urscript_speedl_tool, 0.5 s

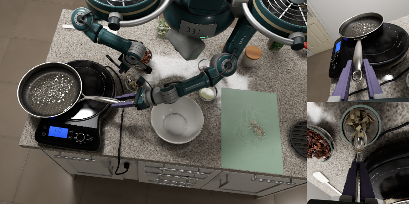R -95 1062 657, -30 93 23, -54 4 -84, 6. L -104 1002 471, -86 51 9, 21 20 96, 26. Camera 1159, 4 90 43, 100 -4 0

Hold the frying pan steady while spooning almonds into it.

speedl(in_tool([0.025, 0.000, 0.014, -0.02, -0.22, 0.02]), a=5) # right
rq_move(255) # right
speedl(in_tool([0.000, 0.000, 0.000, 0.00, 0.00, 0.00]), a=5) # left
rq_move(255) # left
